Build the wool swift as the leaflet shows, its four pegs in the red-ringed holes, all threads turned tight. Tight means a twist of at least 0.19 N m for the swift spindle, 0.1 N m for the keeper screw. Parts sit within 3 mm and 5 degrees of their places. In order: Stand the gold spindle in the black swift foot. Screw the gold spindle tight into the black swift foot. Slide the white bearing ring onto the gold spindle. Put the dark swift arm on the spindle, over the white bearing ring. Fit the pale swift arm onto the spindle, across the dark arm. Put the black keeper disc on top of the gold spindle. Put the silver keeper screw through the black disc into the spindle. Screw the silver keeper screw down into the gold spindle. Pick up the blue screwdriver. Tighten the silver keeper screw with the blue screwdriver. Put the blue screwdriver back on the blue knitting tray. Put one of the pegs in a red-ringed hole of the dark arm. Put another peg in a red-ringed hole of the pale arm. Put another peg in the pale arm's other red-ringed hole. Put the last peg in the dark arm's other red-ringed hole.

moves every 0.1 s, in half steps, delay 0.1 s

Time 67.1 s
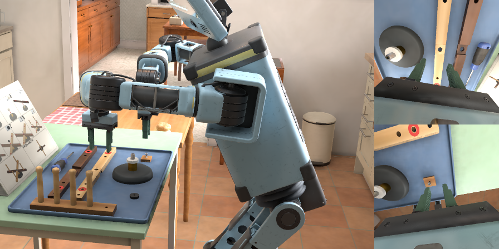C519 R465675711500600500511500599030e482604785 L423675676501600500403501522052e446603605

R506518476 L414524516499480501500
R504514484 L433520511500484503500
R504510490 L455514508501490501500
L478506504
R500500497 L493504502
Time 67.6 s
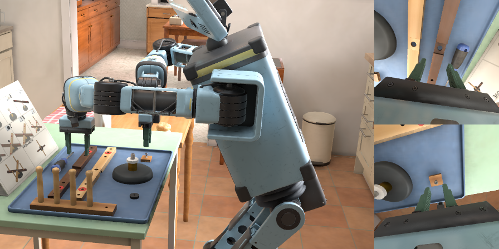C519 R466678707500600500511500599030e479606781 L407680678501600500401501510052e447609614

hold
L500500500
hold
hold
R499516501
R496532502
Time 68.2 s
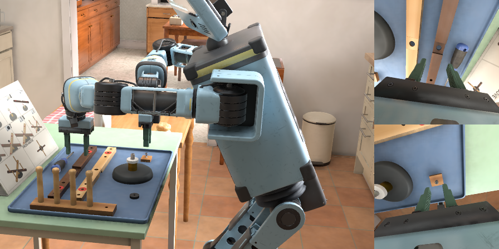C519 R466679707499600500511500599030e478607781 L407680678500600500401500511052e447609614

R497536500499500499500
R497534500
R500528500
R500518500
R500508500
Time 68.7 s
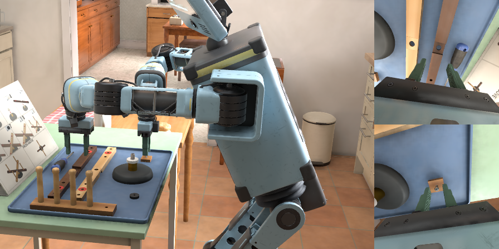C519 R465687707500600499511501599030e478611780 L407680678500600500401500511052e447609614

hold
hold
R500500500500500500470
hold
hold
hold
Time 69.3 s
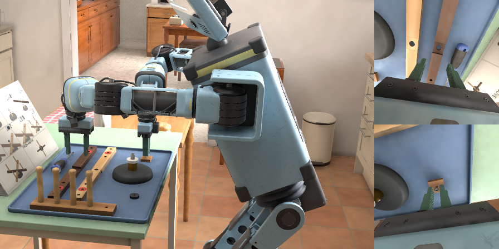C519 R465688707500600499511501599010e478612780 L407680678500600500401500510052e447609614

hold
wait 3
R500480500 L499522501
R502460504501498501500 L499542501
R505444515501492501500 L500552500
R508436529500486500500e528456531 L501550499
